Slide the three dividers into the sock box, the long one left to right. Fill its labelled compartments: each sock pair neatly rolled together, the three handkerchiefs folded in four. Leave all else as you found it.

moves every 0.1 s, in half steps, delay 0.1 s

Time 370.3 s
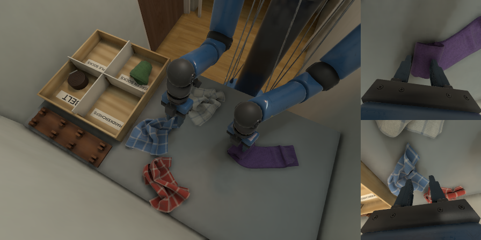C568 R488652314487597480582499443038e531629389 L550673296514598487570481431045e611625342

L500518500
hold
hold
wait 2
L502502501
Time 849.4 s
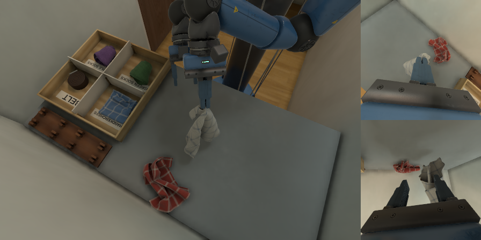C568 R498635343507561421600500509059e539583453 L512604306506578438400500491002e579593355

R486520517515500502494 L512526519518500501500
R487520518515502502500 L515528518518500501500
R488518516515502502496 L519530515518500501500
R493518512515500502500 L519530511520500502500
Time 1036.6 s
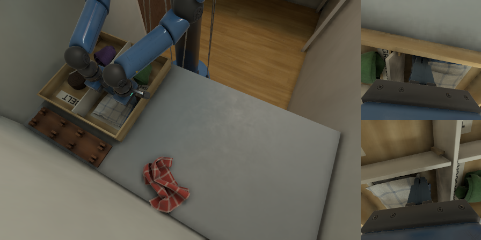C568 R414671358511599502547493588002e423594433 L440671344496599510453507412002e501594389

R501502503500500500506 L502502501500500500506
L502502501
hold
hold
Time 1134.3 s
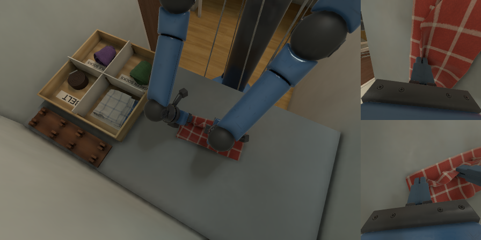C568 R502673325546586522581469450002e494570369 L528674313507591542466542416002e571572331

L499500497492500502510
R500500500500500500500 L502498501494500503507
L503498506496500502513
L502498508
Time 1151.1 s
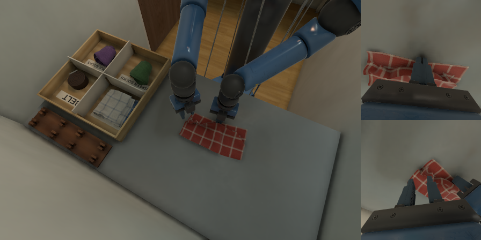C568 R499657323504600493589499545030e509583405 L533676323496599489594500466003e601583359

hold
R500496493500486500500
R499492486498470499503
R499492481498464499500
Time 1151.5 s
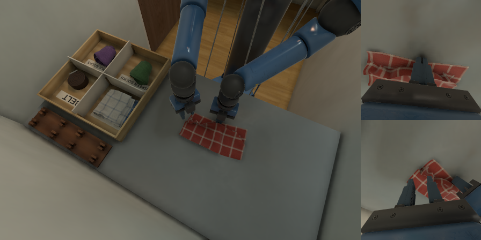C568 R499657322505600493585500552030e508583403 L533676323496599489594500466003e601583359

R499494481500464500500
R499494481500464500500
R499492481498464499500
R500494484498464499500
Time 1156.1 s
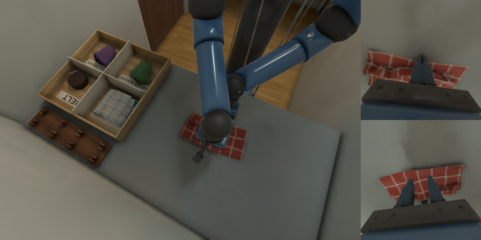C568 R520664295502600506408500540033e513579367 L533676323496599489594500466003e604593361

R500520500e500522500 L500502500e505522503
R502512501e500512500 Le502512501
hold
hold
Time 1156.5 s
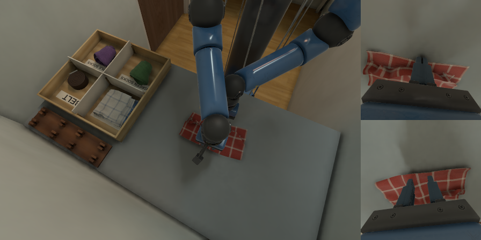C568 R520668295502600506408500540033e513583367 L533676322496599489594500466003e605596361

hold
hold
R500508500
R502518501498502499500
R503522502498504499500
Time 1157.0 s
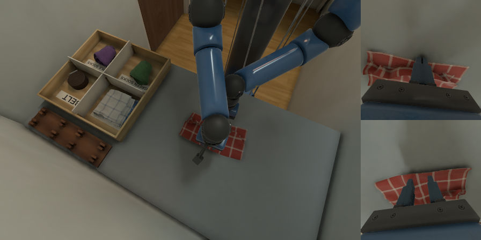C568 R520669296502600506408500540033e513582367 L533676323496599489594500466003e605596361

R502520501497504501500
R500516500
R502516501
R500516500
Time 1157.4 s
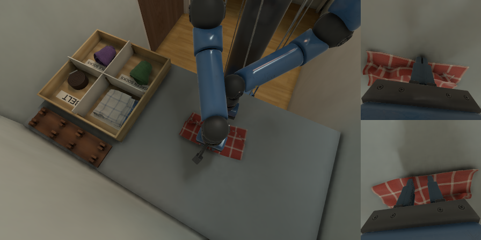C568 R520674296502600505409500542033e514581365 L533676322496599489594500466003e605596361

R500514500
hold
hold
hold
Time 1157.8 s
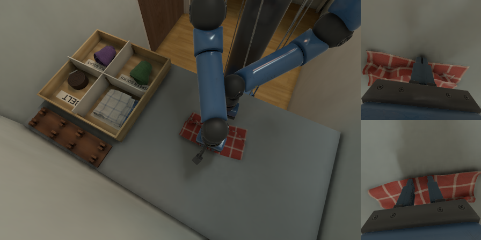C568 R520676296502600504409500542033e514581364 L533676322496599489594500466003e605596361

hold
R500502500
R499504497
R498506496502502501500
R498506499
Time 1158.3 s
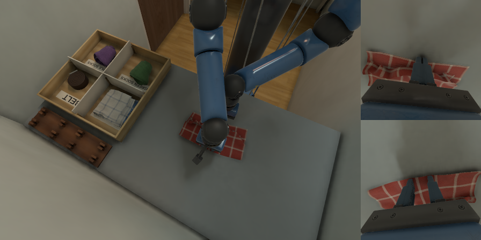C568 R520677296502600505409500542033e514579362 L533676323496599489594500466003e605596361

R500502500500500500500
R500502500
hold
R501504503
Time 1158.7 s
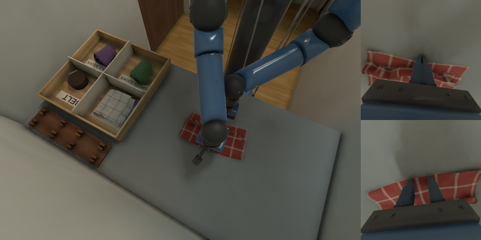C568 R520677295502600505409500542033e514579361 L533676323496599489594500466003e605596361

R502504501500500500493
R504504500
R507504500500500500490
R507504500500500500490
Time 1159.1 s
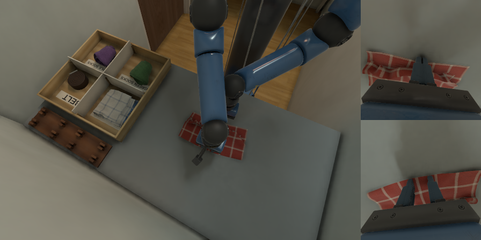C568 R521677295502600504410500543024e514579361 L533676323496599489594500466003e605596361

R507504500501500498490
R505504499
R508504498500500500493
R511504497500500500493
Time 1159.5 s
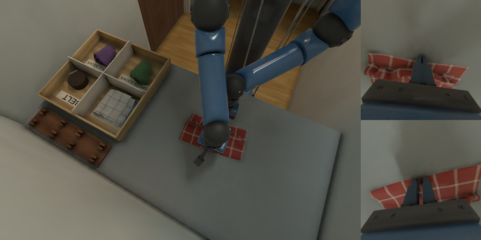C568 R522677294502600505410500543007e515577360 L533676323496599489594500466003e605596361

R508504498502500501495
hold
hold
hold
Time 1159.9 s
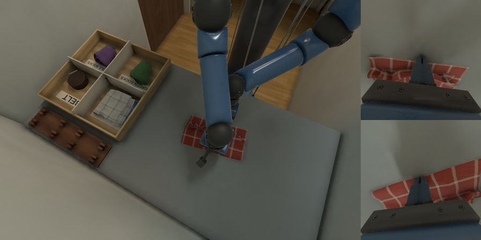C568 R524677294502600505410499543001e516576358 L533676323496599489594500466003e605596361

hold
hold
hold
hold
R501494503501498498500
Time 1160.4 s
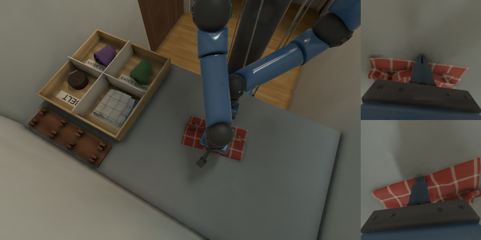C568 R524677294502600505410500543000e516576358 L533676323496599489594500466003e605596361

R501486503501496498500
R499482502500496500500
R499480502500496500511
R499484502500496500500
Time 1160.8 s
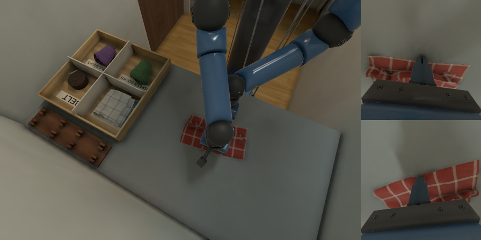C568 R523674294502600505408500540000e515579362 L533676322496599489594500466003e605596361

R500486500500496500522
R500486500500494500500
R500488500500494500513
R500488500500496500500
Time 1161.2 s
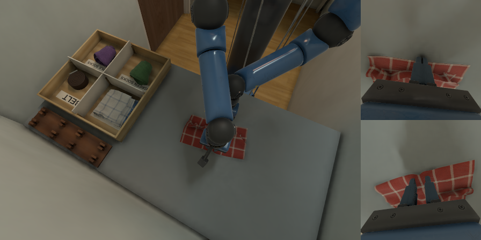C568 R523671294502600505407500536033e515581364 L533676322496599489594500466003e605596361

R500490500500496500500
R500494500
hold
hold
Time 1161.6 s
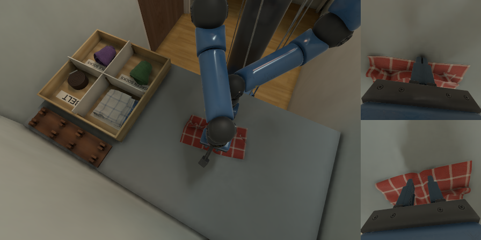C568 R523670294502600505406500534033e515581365 L533676323496599489594500466003e605596361

hold
R498506499500498500500
R495510497500494500503
R494512499500492500500
R497514498498494499500
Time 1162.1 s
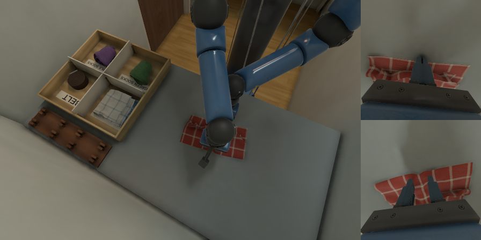C568 R523671293502600505405500532035e515580363 L533676323496599489594500466003e605596361

R498514499
R498514499
R500514500
R500514500
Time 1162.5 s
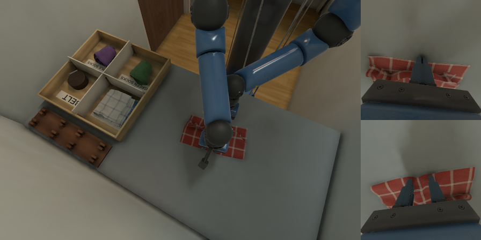C568 R522675293502600505405501530036e515578360 L533676323496599489594500466003e605596361

hold
R500502500
hold
hold
hold
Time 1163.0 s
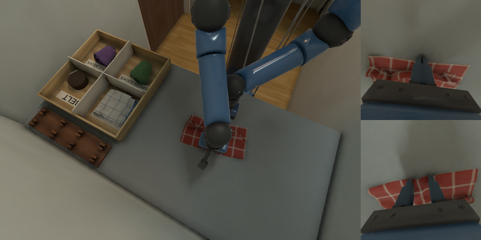C568 R522676293502600505405501530036e515577359 L533676323496599489594500466003e605596361

R499500502502498501500
R499502502
hold
R500502500499500502500
R500504500
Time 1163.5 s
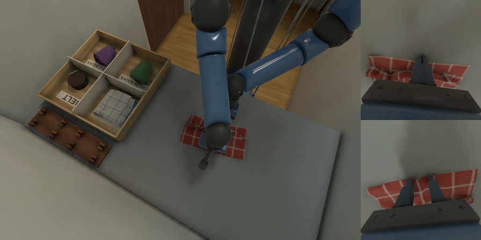C568 R522676293502600505404500529036e515577359 L533676322496599489594500466003e605596361

R499504502500500500495
R503502499
R505502499500500500490
R505500499
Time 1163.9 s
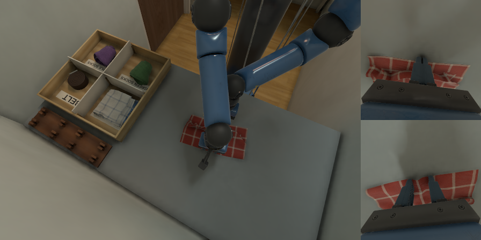C568 R523677293501600505404500529035e516576357 L533676323496599489594500466003e605596361

R505500499500500500490
R505502499
R505502499500500500497
R505504499
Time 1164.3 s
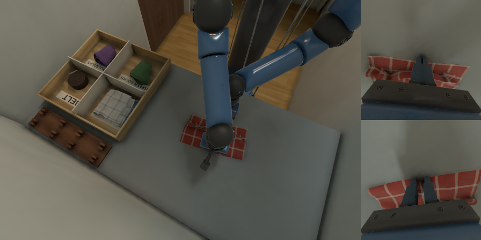C568 R524677293501600505404500529015e516574356 L533676323496599489594500466003e605596361

R504504500
R503504502
hold
hold
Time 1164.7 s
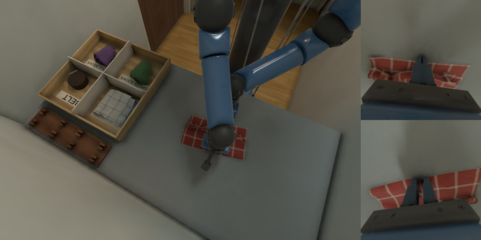C568 R524677293501600505404500529015e517574355 L533676323496599489594500466003e605596361

R503504502500500500492
R504502500500500500492
R504502500502500501492
R504502500
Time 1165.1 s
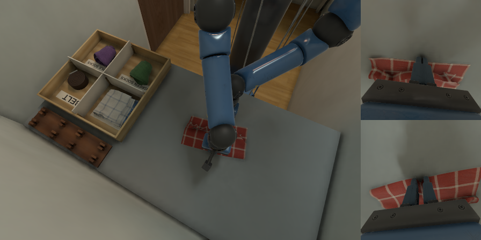C568 R525677292501600505404500529012e517573354 L533676323496599489594500466003e605596361

R502504501500500500494
hold
hold
hold
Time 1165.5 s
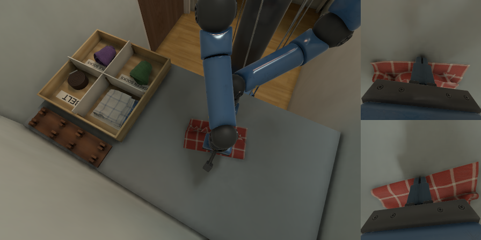C568 R526677292501600505404500529003e517572354 L533676323496599489594500466003e605596361

hold
hold
R497496505503500499500 L501496498503498499500
R496488507505500499495 L502490497504494500500
R495484504505500499500 L504488498504492500500
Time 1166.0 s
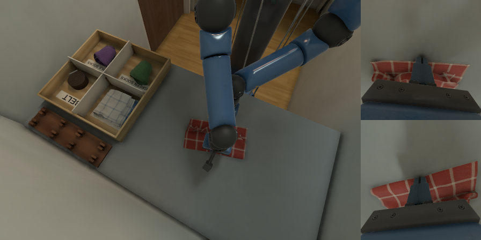C568 R525676293502600507404500529003e517574355 L533675322496599490595500468003e605596361

R497484501504500498500 L505488499504494498500
R499484502503504499500 L504488498501500498500
R498484503502508501500 L505488496500506500500
R498486503500510500500 L506488497500510500500
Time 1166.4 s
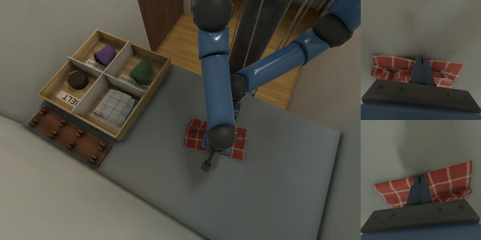C568 R525673293502600509405500532003e516576358 L534673321497600492595500469003e605596362

R497486501500510500500 L506486497500510500500
R497486501500510500500 L508486498500510500500
R497488501500508500500 L507486495500510500500
R499494502 L504490498
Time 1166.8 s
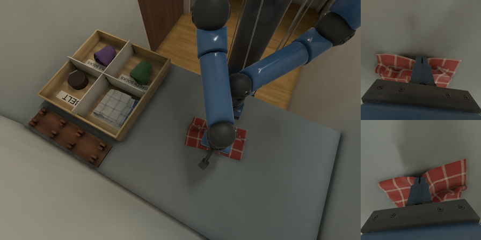C568 R524670293503600508408500538002e515578361 L536670321496600492592500461003e607596363

R499498502500502500500
hold
R500500500
R500498500
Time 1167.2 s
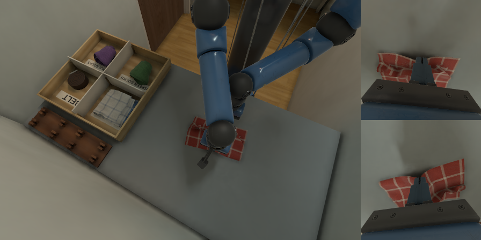C568 R524670293503600508408500539002e515579361 L536669321496600492592500461003e607596363

R500488500e501488498 L500490500e500490500
R502474501e501472498 L500474500e500474500
R500460500e501460498 L500460500e500462500
R500454500e500458500 L502454501e500458500
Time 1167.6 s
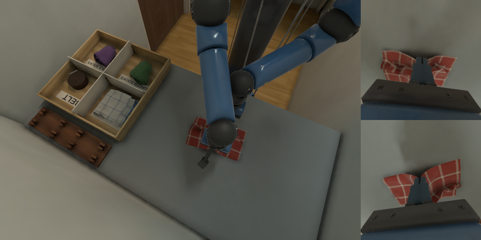C568 R524664293503600508408500539002e515574361 L536664321496600492592500461003e607591363

R500456500e500458500 L502456501e500458500
R502466501e500460496 L500468500e498462499
R500482500e500476496 L500484500e498478499
R500496500
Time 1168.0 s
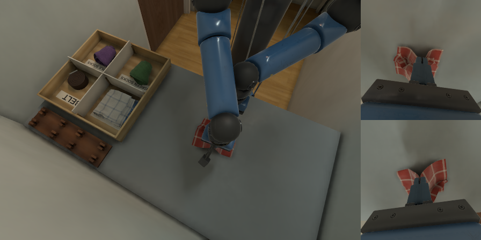C568 R524657293503600508408500539002e515566361 L536657321497600492592500461003e607583363

hold
hold
hold
R499484502500504500500 L503484499500504500500
